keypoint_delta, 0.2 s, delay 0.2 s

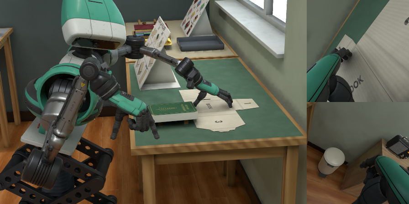R -70 556 1271, 0 100 0, 100 0 -7, 72, tips 15 -12 123, 15 105 124, 6 44 75, -9 40 67, -21 39 59. L 210 764 1997, 1 98 22, -100 1 2, 96, tips 15 36 106, 22 -130 107, 4 -130 109, -13 -130 105, -30 -124 85. Base. Camera 760, -1 34 94, 100 4 0

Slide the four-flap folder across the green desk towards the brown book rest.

R501500500495501500504501499t500500500i500500500m500500500r500500500l500500500 L512436497499499503498502494t500489509i499511508m500509505r500505503l501502503 B500500500
